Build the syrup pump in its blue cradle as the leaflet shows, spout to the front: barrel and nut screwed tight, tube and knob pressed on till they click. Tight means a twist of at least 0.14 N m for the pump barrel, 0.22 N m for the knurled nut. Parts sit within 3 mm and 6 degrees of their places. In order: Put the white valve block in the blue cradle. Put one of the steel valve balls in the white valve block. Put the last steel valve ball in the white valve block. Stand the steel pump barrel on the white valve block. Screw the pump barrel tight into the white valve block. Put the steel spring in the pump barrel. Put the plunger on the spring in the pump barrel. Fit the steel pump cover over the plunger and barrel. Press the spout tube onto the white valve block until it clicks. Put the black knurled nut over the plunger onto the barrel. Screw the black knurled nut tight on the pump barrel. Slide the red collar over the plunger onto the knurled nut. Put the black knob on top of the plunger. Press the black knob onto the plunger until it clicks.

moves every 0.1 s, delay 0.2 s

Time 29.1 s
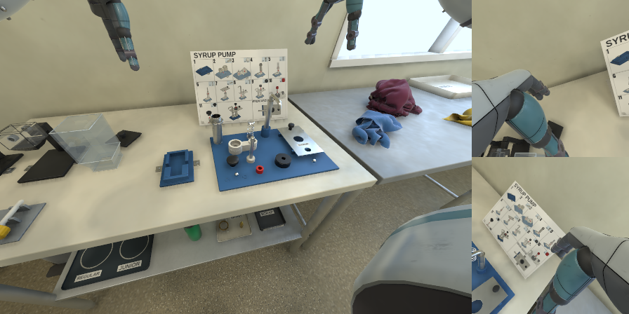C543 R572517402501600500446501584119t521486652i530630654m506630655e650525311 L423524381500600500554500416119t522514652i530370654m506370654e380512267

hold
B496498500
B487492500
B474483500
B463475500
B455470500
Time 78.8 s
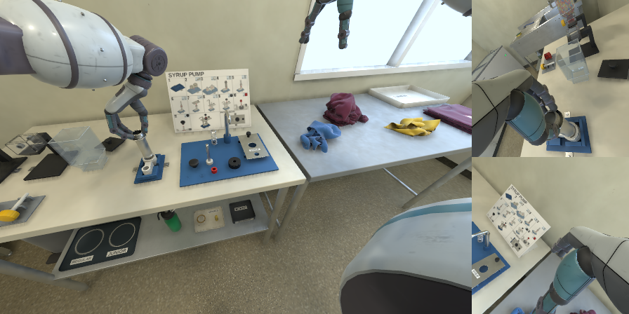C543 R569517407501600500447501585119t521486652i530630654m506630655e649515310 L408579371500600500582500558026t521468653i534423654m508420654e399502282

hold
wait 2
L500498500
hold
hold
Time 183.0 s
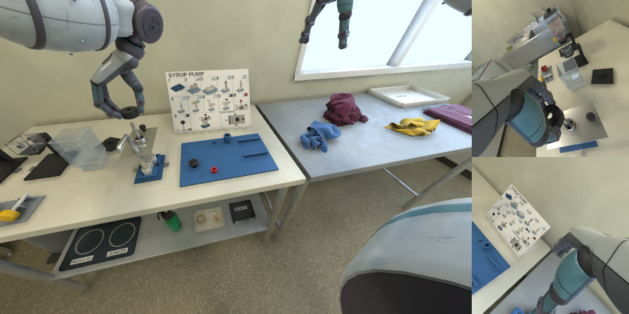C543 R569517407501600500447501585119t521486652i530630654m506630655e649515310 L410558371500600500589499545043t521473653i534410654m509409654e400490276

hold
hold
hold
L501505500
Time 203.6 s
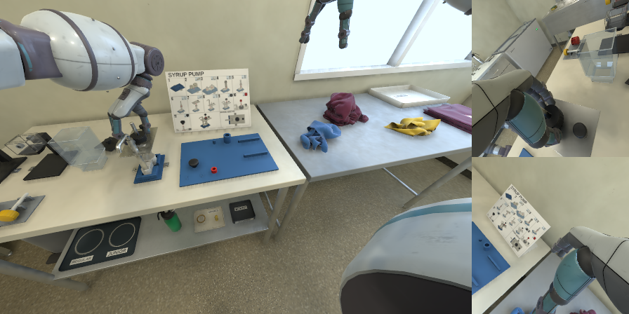C543 R569517407501600499447501585119t521486652i530630654m506630655e649514309 L408583372500600500553500585048t522476653i534409655m509408655e405507287

L500500499500551500500t500495499i499503499m500505499e478470473
L500500498501552500500t500490498i499506499m500507498
L500500498501552500500t500486497i499507498m500507498e463487465
L500500498501552499500e456499462
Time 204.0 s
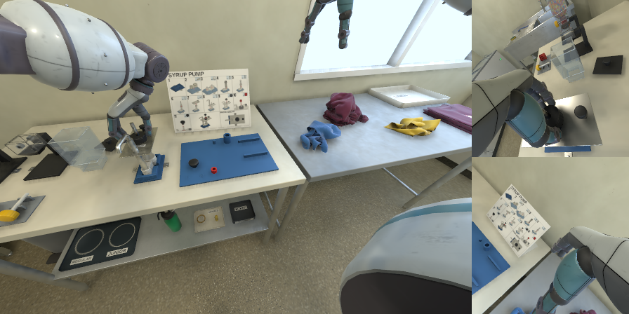C543 R569517407501600499447501585119t521486652i530630654m506630655e649515310 L408583372500600499590500544046t522475653i534410655m509409654e399498280

L499500499501553499500t499486498i499507499m500507499
L498499499501553499500e459500457
L499499499501552499500
L499500499501548499500e464510460
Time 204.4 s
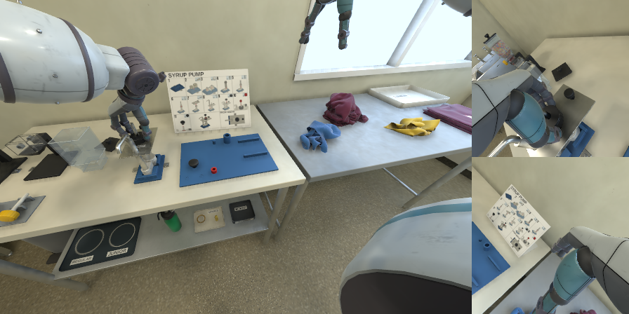C543 R569517407501600499447501585119t521486652i530630654m506630655e649515310 L408583371500600499595500469043t522474653i533411654m509410654e383496266

L499500499501531499500
L498500500501512499500
hold
L500500500
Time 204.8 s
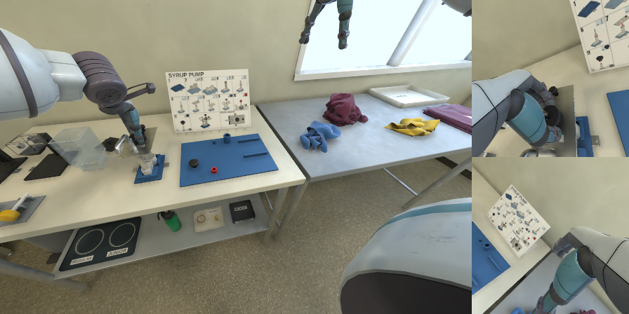C543 R569517407501600500447501585119t521486652i530630654m506630655e649515310 L408583371499600500558500419043t522474653i533411655m509410655e371498252

L500500500
hold
Lt500489498i500505499m500505498
Lt500496500i500502500m500502500
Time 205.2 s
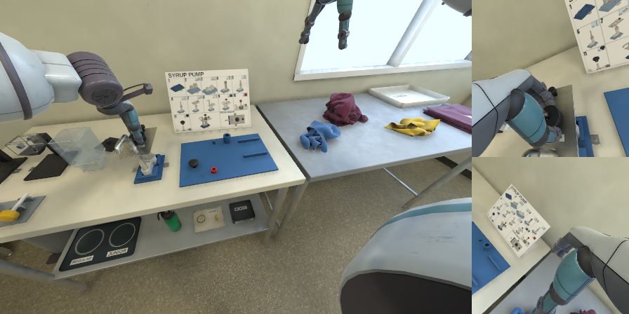C543 R569517407501600499447501585119t521486652i530630654m506630655e649515310 L408583371499600500557500418043t522474653i533411655m509410655e369498251

L500500500500499500500t500501500i500499500m500499500
L500500500500497500500
L500500500500492500500i500499500m500499500
L500501500500475500500t500501500i500499500m500499500e517493519
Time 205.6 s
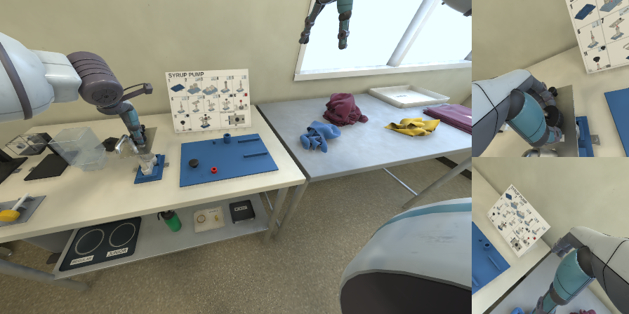C543 R569517407501600500447501585119t521486652i530630654m506630655e649515310 L408583371500600500557500418045t522476654i534411655m509409655e370498251

L500501501500457500500t500502500i500497500m500497500
L501500501499448501500t500504500i500494500m500496500e538494542
L502500502499446501500i500495500
L502499502499445501500t500502500i500498500e540507543
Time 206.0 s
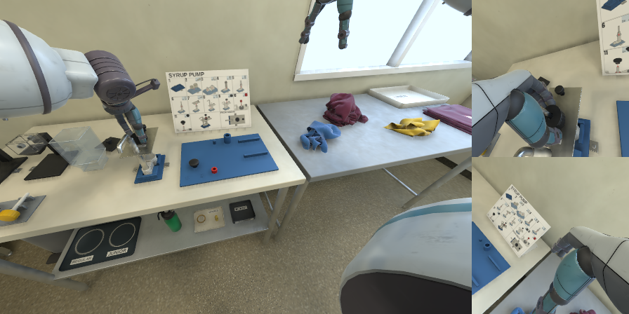C543 R569517407501600500447501585119t521486652i530630654m506630655e649514310 L408583371501600501582500442049t522478654i534409655m509407655e376497258

L501500501499445501500t499500500e539513541
L500500500499446501500
L501500500498446501500e533523534
L501501501498446500500t500499500e534519531
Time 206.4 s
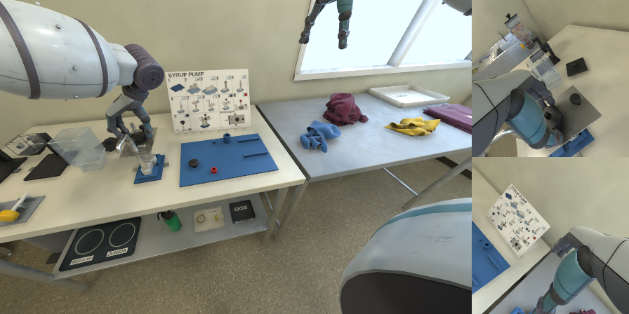C543 R569517407501600499447501585119t521486652i530630654m506630655e649514310 L408583371501600501596499527056t521481654i534404655m509404655e394501278

L501500502499449500500e532514526
L500500501499467501500
hold
L500500499
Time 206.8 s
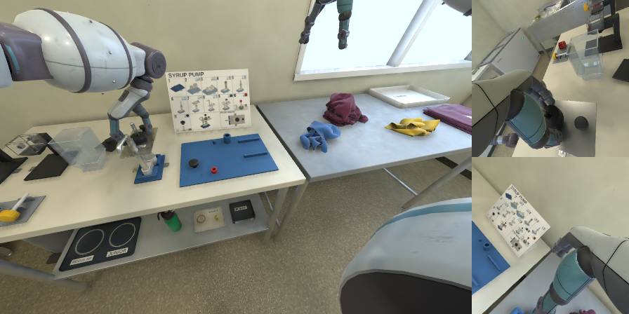C543 R569517407501600500447501585119t521486652i530630654m506630655e649515310 L408583372501600501558499581055t521480654i534405655m509404655e404507286

hold
hold
hold
hold
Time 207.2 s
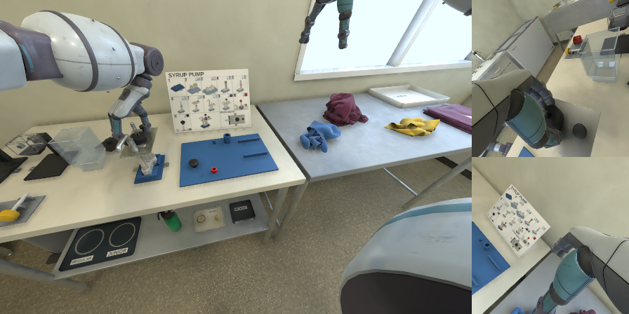C543 R569517407501600500447501585119t521486652i530630654m506630655e649515310 L408583372500600500549500587055t521480654i534405655m509404655e406508288

L501501501
hold
hold
hold
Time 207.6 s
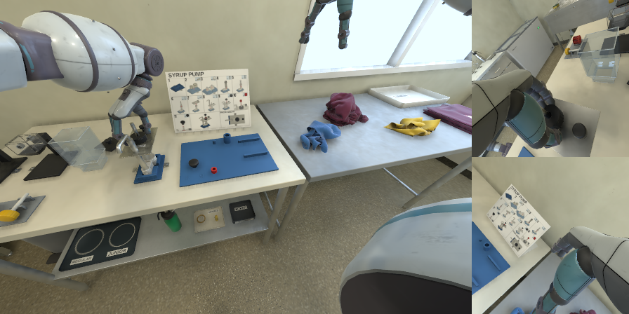C543 R569517407501600499447501585119t521486652i530630654m506630655e649515310 L408583372500600500550500587055t521480654i534405655m509404655e406508288

Lt500496500i500504500m500505500
L500500500500502500500t500494500i500505500m500506500
L500500500500507500500i500505500m500506500
L500500500500515500500t500495500i500500499m500500499
L500500500500530500500t500498499i500502500m500503499e490482488
